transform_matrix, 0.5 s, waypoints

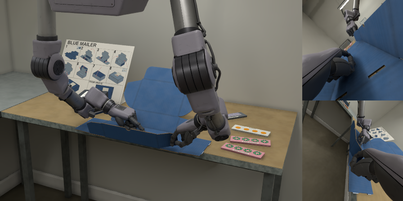R 171 -236 824, 22 1 -97, 32 95 8, 0, tips 33 79 94, 26 110 122, 5 40 64, -11 37 58, -27 36 54. L 268 40 785, 11 -41 -91, 0 91 -41, 0, tips 32 -79 92, 27 -111 121, 5 -41 64, -11 -37 59, -27 -36 55. Base. Camera -983 -657 1415, 85 42 -32, 44 -90 1
right matrix: -0.921 0.317 0.224 0.171 0.327 0.945 0.007 -0.236 -0.210 0.079 -0.975 0.824; gripper: 0.000; thumb: 0.033 0.079 0.094; index: 0.026 0.110 0.122; middle: 0.005 0.040 0.064; ring: -0.011 0.037 0.058; little: -0.027 0.036 0.054
left matrix: -0.994 -0.003 0.105 0.268 -0.046 0.913 -0.405 0.040 -0.095 -0.408 -0.908 0.785; gripper: 0.000; thumb: 0.032 -0.079 0.092; index: 0.027 -0.111 0.121; middle: 0.005 -0.041 0.064; ring: -0.011 -0.037 0.059; little: -0.027 -0.036 0.055
base: 0.000 0.000 0.000

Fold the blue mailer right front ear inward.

right matrix: -0.971 0.240 -0.007 0.214 0.240 0.971 0.000 -0.188 0.006 -0.002 -1.000 0.839; thumb: 0.033 0.078 0.094; index: 0.027 0.111 0.121
left matrix: -0.994 -0.002 0.113 0.265 -0.046 0.918 -0.394 0.040 -0.103 -0.397 -0.912 0.778; thumb: 0.033 -0.070 0.100; index: 0.027 -0.107 0.123; little: -0.027 -0.036 0.054
